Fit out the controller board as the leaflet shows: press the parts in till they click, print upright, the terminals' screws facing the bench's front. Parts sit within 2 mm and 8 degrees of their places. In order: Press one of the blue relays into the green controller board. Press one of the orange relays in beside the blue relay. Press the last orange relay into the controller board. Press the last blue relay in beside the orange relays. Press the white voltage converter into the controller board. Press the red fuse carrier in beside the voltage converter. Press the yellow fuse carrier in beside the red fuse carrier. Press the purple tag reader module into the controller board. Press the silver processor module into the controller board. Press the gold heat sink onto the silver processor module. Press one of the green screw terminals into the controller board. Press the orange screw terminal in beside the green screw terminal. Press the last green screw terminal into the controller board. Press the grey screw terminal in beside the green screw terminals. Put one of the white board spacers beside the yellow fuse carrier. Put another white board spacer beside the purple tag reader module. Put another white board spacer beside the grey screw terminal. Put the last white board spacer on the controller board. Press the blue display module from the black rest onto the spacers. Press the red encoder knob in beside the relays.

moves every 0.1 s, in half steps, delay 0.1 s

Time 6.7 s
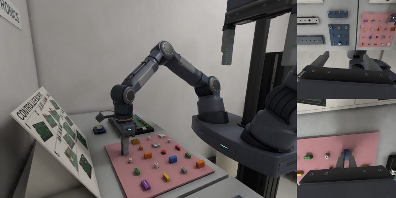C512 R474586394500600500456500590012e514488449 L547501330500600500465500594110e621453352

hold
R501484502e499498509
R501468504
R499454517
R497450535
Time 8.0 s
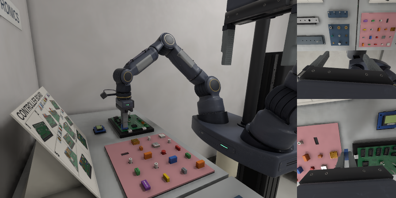C512 R469572429500600500456500590012e520475473 L547501330500600500465500594110e621453352

R490508579
R494518557
R497522528
R499520511
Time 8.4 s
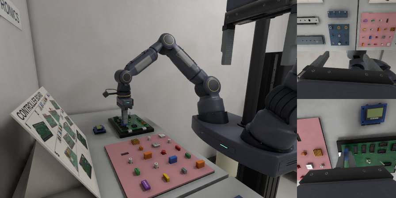C512 R467575444500600500456500590012e521473482 L546501330500600500465500594110e621453352

L503500501
R502504499
hold
hold
R504502499
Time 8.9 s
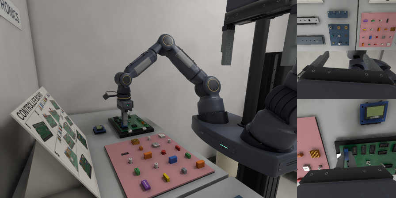C512 R467577444500600500456500590012e520474482 L546501330500600500465500594110e621453352

R506504498
R506506498
R502504499
R503504501
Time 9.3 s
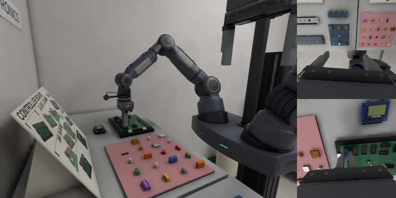C512 R468578444500600500456500590012e520475481 L547501330500600500465500594110e621453352

R501506502
R503508501
R501508502
R503508501
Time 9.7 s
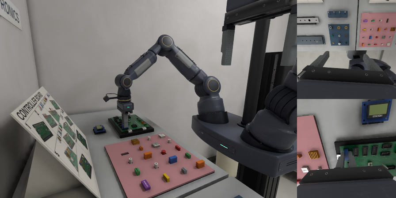C512 R468580444500600500456500590012e519475481 L547501330500600500465500594110e621453352

R503510501
hold
hold
R503504501
R503500501500500500515
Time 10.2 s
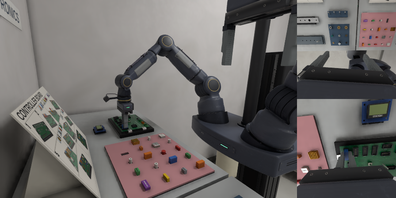C512 R468580444500600500456500590012e519475481 L547501330500600500465500594110e621453352

R503498501500500500507
hold
hold
hold
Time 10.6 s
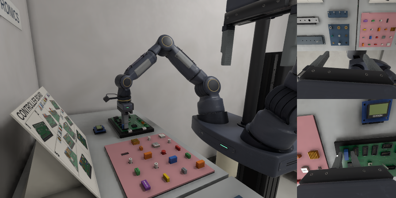C512 R468580444501600500456500590027e519475481 L546501330500600500465500594110e621453352

hold
hold
hold
R500476500
R501454497500500500510e515486512
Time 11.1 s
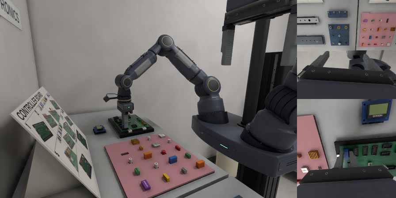C512 R468580444500600500456500590019e519475481 L546501330500600500465500594110e621453352

R511444482
R522450465
R537464435
R546482417
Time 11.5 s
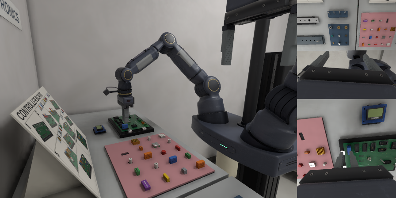C512 R469570440500600500456500590019e523472482 L547501330500600500465500594110e621453352

R553496405
R553498405
R553500405
R551500407
